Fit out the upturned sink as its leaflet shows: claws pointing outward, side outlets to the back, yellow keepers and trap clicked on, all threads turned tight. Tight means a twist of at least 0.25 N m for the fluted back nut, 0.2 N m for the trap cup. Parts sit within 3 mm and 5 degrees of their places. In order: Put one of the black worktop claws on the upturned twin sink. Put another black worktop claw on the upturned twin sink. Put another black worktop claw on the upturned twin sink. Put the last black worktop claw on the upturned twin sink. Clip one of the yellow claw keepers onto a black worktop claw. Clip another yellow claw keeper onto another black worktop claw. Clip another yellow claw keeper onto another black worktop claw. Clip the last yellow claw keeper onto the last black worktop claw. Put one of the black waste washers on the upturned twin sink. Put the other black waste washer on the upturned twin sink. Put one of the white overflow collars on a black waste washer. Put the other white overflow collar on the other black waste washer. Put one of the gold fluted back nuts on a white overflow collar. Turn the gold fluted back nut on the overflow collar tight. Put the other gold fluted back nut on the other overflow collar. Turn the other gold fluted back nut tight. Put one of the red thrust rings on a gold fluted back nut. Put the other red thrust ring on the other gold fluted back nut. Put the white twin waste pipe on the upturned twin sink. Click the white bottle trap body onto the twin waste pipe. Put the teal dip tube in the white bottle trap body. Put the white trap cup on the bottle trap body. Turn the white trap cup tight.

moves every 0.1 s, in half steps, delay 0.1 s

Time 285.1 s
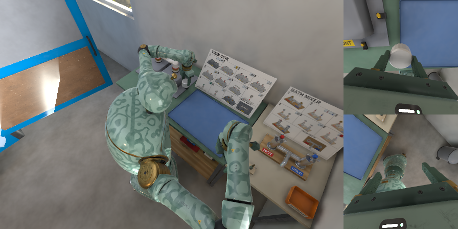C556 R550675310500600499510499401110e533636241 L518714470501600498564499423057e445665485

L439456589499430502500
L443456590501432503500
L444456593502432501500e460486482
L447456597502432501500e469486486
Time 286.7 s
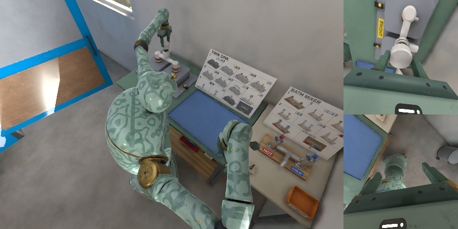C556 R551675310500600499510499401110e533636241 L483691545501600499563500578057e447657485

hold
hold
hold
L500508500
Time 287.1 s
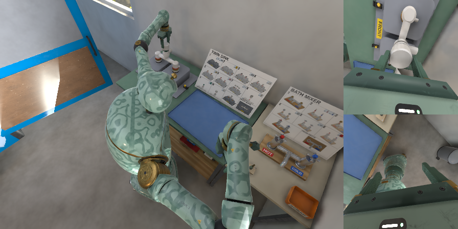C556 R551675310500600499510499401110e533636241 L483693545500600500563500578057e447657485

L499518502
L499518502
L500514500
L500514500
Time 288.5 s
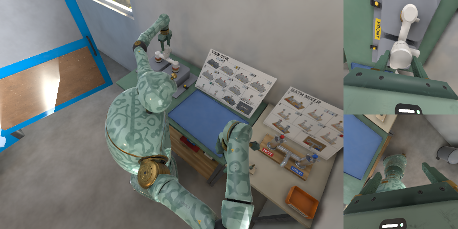C556 R550675310500600499510499401110e533636241 L483699545501600501563499578057e445657484

hold
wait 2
L500500500500546500500
L500498500500594500500e508518506
L500498500500612500500
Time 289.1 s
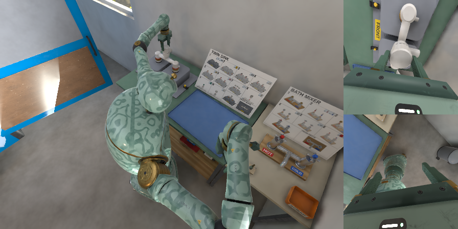C556 R550675310500600499510499401110e533636241 L483699545500600500579499561057e446659485

L500498500501612498500
L501496498501612498500
L501496498500614500500
L500496500500612500500e511514505
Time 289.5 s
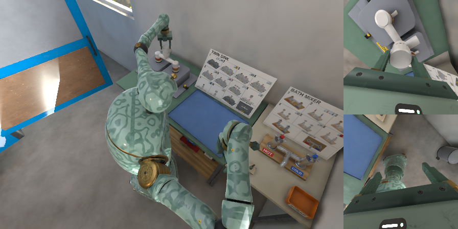C556 R550675310500600499510499401110e533636241 L483699545501600500600499492057e446661485

L500496500500612500500
L500498500500612500500
L498498499500610500500
L498498499501610498500e502514501
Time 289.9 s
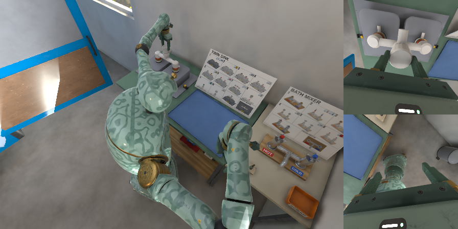C556 R550675310500600499510499401110e533636241 L483699545500600499552499415057e448663486

L500498500501612498500
L500498500502612501500
L500498500502614501500
L498498499500612500500
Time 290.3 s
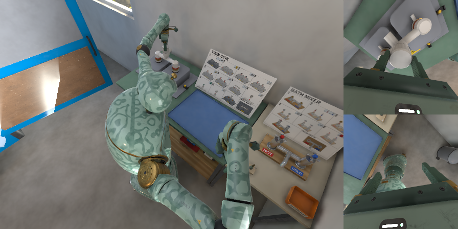C556 R550675310500600499510499401110e533636241 L483699545499600499482499402057e449665486

L498498499500612500500e502512501
L500498500502612501500
L500496500503612499500
L500496500501612498500e502512501
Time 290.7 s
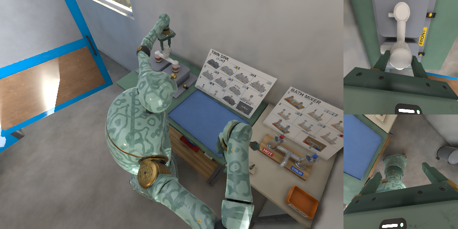C556 R550675310500600499510499401110e533636241 L483699545498600500410499457057e449667486

L500498500500612500500
L500498500502614501500
L500498500502612501500
L498498499501612498500
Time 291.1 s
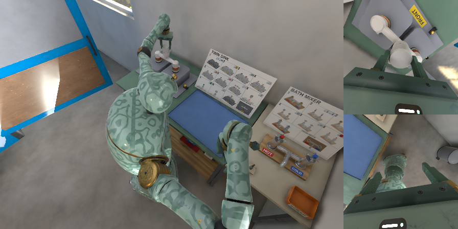C556 R551675310500600499510499401110e533636241 L483699545499600501404499529057e450669486

L500498500500608500500
L500498500500586500500
L500498500500558500510
L498498499500530500509
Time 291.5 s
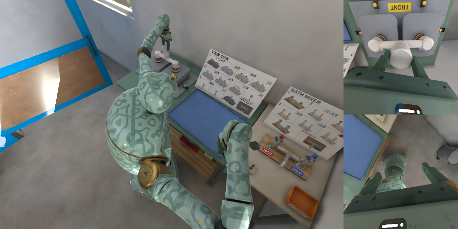C556 R551675310500600499510499401110e533636241 L483699545500600501450499587057e450670486

hold
hold
L500500500500492500500
L500500500500452500500
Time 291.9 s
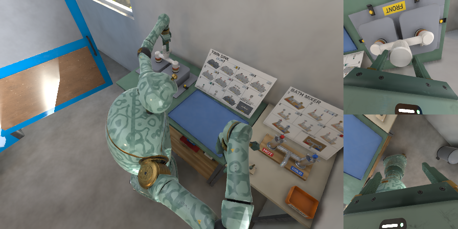C556 R551675310500600499510499401110e534636241 L483699545500600501461499592066e450670486

Re501500498 L498498499500408500500e498496499
L498498499500388500500
L498500499500386500500
L498502499500384500500
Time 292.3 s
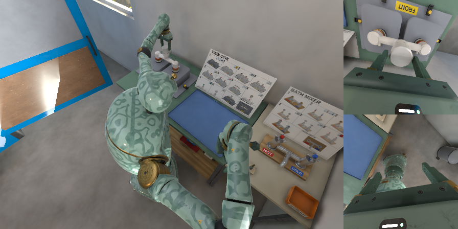C556 R550675310500600499510499401110e534636241 L483699545499600501413499549066e449668486

L500500500500384500500e498494499
L500498500500384500500
L501498498500386500500
L499500497500384500500
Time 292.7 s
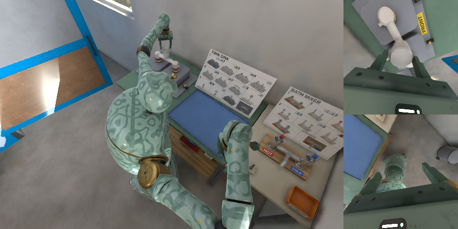C556 R551675310500600499510499401110e534636241 L483699545499600500406499466066e449666486

L498500499500384500500e496496498
L500498500500384500500
L500500500500386500500
L498500499500386500500
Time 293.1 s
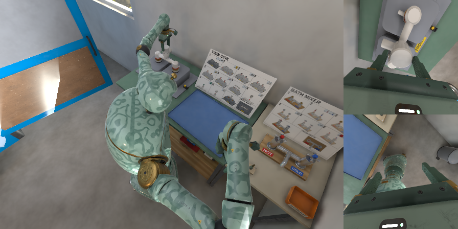C556 R550675310500600499510499401110e534636241 L483699545499600500465499406066e448664486

L498500499500384500500e496494498
L501500498500384500500
L501500498500384500500
L500498500500382500500
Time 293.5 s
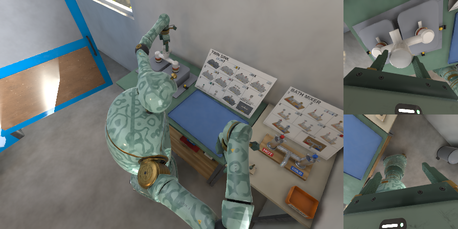C556 R550675310500600499510499401110e534636241 L483699545499600499539500408066e448663485

L498498499501384498500e494494499
L498500499499384497500
L500500500498386499500
L500500500500386500500
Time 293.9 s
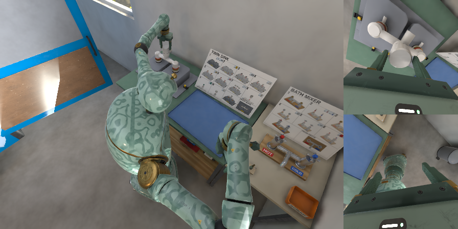C556 R550675310500600499510499401110e534636241 L483699545501600499598499481066e446660485

L500500500500384500500e495488497
L498500499500386500500
L498500499500384500500
L498500499500382500500e496486498
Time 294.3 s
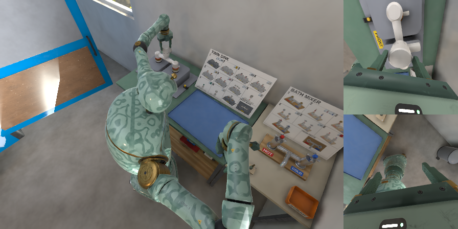C556 R550675310500600499510499401110e534636241 L483699545501600500585499553066e446658485

L500498500500390500500
L500498500500414500500
L498500499500442500497
L498500499501470498496
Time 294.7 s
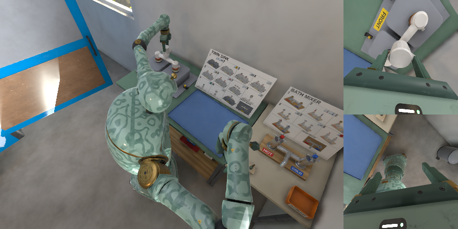C556 R551675310500600499510499401110e534636241 L483699545500600501523499597066e445654484

L498498499501490498497
hold
L500500500500502500497
hold
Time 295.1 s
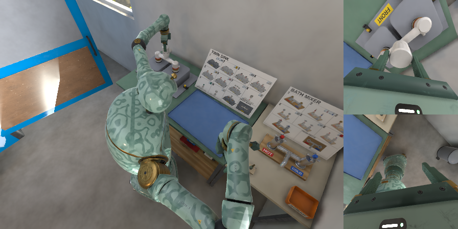C556 R550675310500600499510499401110e534636241 L483699545501600501509499600060e444653484

L500500500500500500497
hold
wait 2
L500500500500548500500
L500498500500596500500e503520503
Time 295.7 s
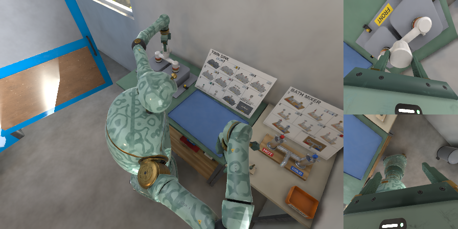C556 R550675310500600499510499401110e534636241 L483699545501600501514499599057e445654484

L500498500500612500500
L500498500500612500500
L500498500500614500500
L500496500500616500500e504518500
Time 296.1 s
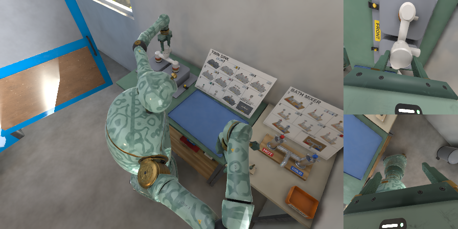C556 R550675310500600499510499401110e534636241 L483699545501600500576499565057e445657484

L498498499501616498500
L500498500501614498500
L500498500502614501500e507518503
L501498498502614501500
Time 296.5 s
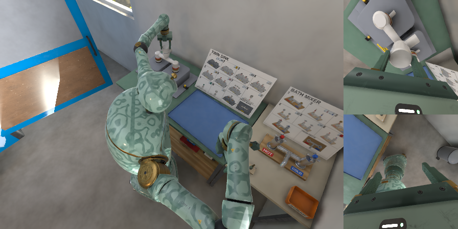C556 R550675310500600499510499401110e534636241 L483699545501600499597499475057e447661485

L501498498500616500500
L498498499500614500500
L498496499500614500500
L498498499500614500500
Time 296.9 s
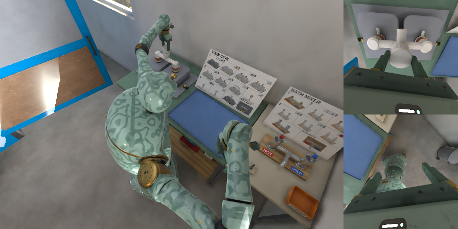C556 R550675310500600499510499401110e534636241 L483699545500600499553499415057e448663485

L500498500500614500500e504516500
L500498500501614498500
L500498500501614498500
L498498499502614501500
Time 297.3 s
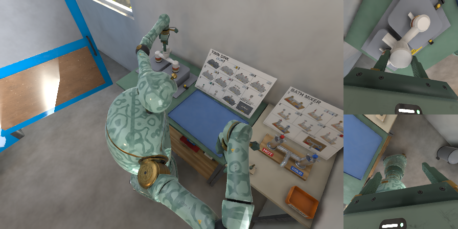C556 R551675310500600499510499401110e534636241 L483699545499600499471499404057e448665486

L500498500502614501500
L500498500500614500500e504512502
L500496500500614500500
L500496500501614498500
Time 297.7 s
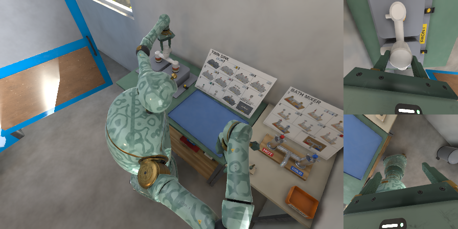C556 R550675310500600499510499401110e534636241 L483700545499600500405499468057e449667486

L500498500501614498500
Re500500500 L500498500503614499500e504514500
L500498500502614501500
L500498500500610500500
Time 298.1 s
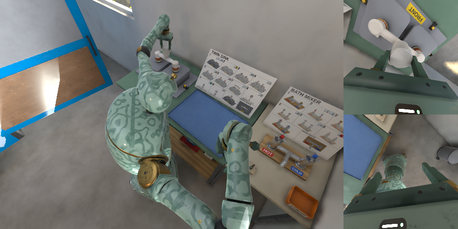C556 R550675310500600499510499401110e534636241 L483700545499600501409499541057e449669486

L500498500500588500500
L500498500501560498510
L498498499500530500500
hold
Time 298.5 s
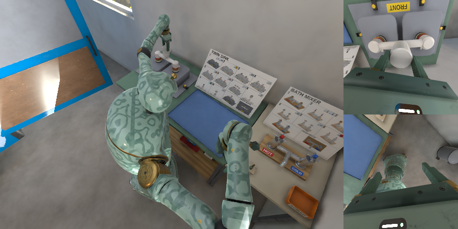C556 R550675310500600499510499401110e534636241 L483700545500600501455499589067e450670486

hold
L500498500500492500500
L500500500500460500500e501502498
L498500499500424500500
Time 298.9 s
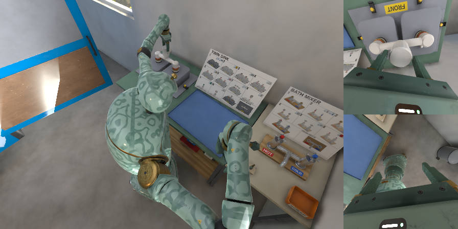C556 R550675310500600499510499401110e534636241 L483699545500600501451499587067e450670486

L498500499500404500500
L498500499500402500500
L498500499500402500500e497494501
L500500500500402500500
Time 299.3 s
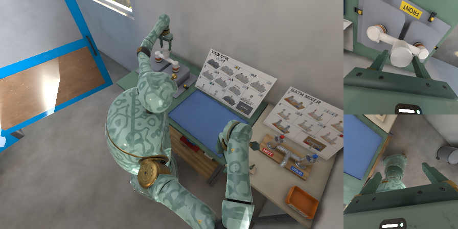C556 R550675310500600499510499401110e534636241 L483700545499600501407499536067e449668486

L500500500500402500500
L498500499500404500500
L499498497500404500500e499498502
L501498498500406500500
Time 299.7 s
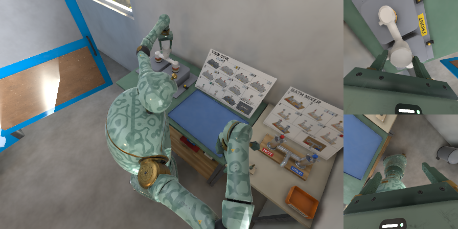C556 R551675310500600499510499401110e534636241 L483700545499600500406499465067e449667486

L500500500500424500500
L498500499500446500497
L500498500500470500496
L500500500500490500497
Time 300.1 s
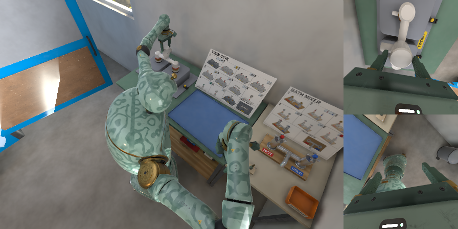C556 R551675310500600499510499401110e534636241 L483700545499600500435499424063e449666486

hold
L498500499500502500497
hold
L498498499500500500497
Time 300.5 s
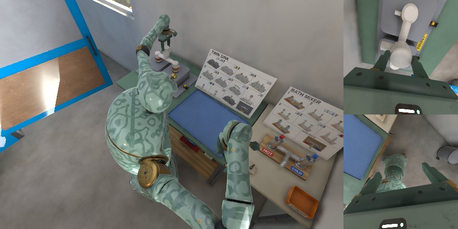C556 R550675310500600499510499401110e534636241 L483700545499600500436499423058e448666486

L500498500
hold
hold
L500498500500548500495
L500498500500596500500
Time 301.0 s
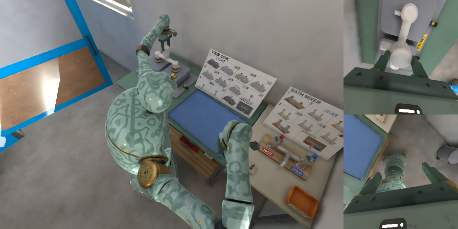C556 R550675310500600499510499401110e534636241 L483700545499600500433499426057e449666486

L500496500501614498500e500512500
L498496499503614499500
L498498499503616499500
Re500498500 L500498500500614500500e504512500
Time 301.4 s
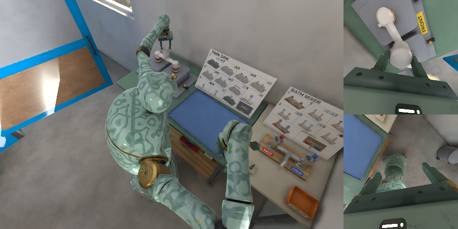C556 R551675310500600499510499401110e534637241 L483700545499600501400499500057e449667486

L500498500500594500500
L502496501500574500500
L500498500502556501500
L500498500502544501500
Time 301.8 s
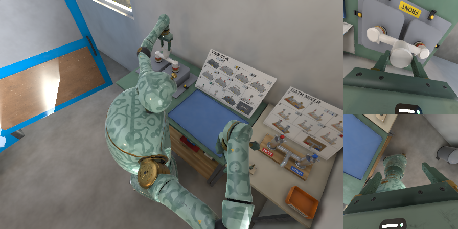C556 R551675310500600499510499401110e534636241 L483700545499600501423499564057e450669486

L498498499500532500500
L498496499500524500500
hold
hold
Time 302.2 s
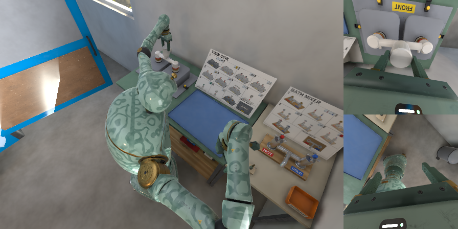C556 R551675310500600499510499401110e534636241 L483700545500600501434499575057e450669486

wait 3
L498496499
hold
hold
L498496499502504501521
hold
hold
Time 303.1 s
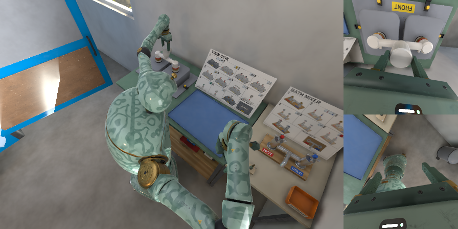C556 R551675310500600499510499401110e534636241 L483699545500600501435499576074e449670486

L500500500500500500500
L500496500
L498478499
L502460492500498500509
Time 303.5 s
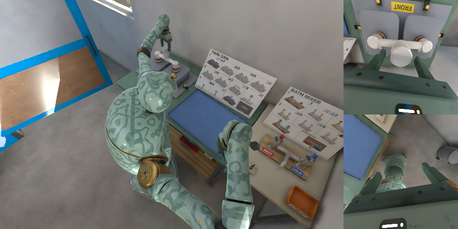C556 R551675310500600499510499401110e534636241 L483699545500600501435499576078e450669486

Re500500500 L520462456500490500500e478482494
L538476418500480500515e448478485
L548488392497472501500e439464481
L553494386497470501511e451458482
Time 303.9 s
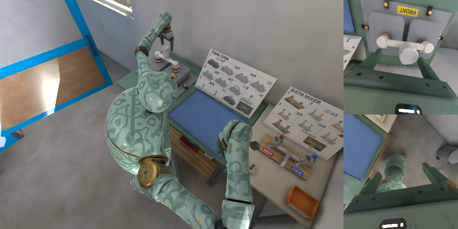C556 R550676310500600499510499401110e534637241 L488692534499600502428498569098e442664484

L554498382498470499500
L554500384496470498500
L553498386496472498500
L554498388498472499500
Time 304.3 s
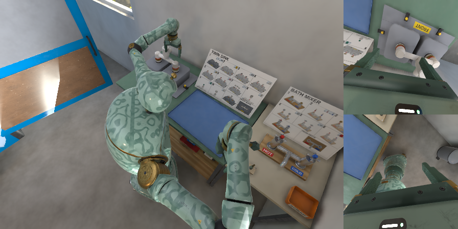C556 R550675310500600499510499401110e534636241 L500691510499600502415498552109e437657482

L546498400498474499500e520486505
L538498416496478500500e521494507
L527498442496486498500
L518500462498492499500
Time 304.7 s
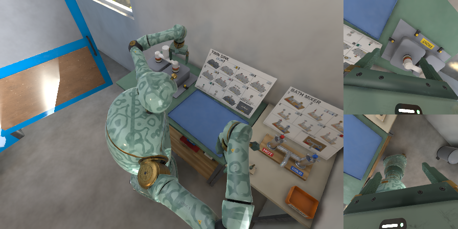C556 R551675310500600499510499401110e534636241 L509691492499600502407498538109e440655482

L507500479
L503498495498498499500
hold
hold
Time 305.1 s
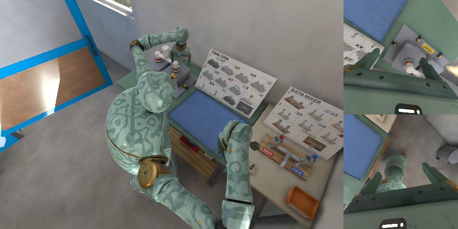C556 R551675310500600499510499401110e534636241 L511691487499600501406499534109e442654483

L498500499
hold
hold
hold
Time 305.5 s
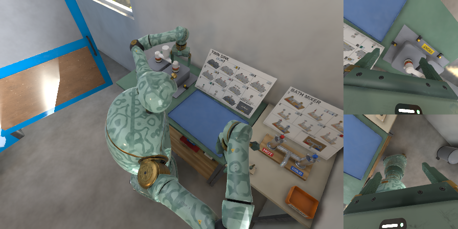C556 R551675310500600499510499401110e534636241 L511691487499600501406499534109e442654483

hold
hold
hold
hold
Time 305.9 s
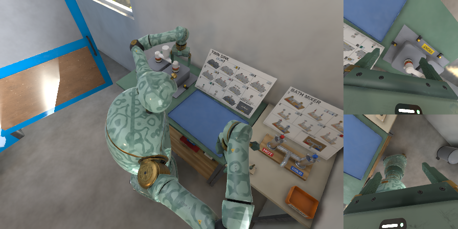C556 R551675310500600499510499401110e534636241 L511691487499600501406499534109e442654483

done
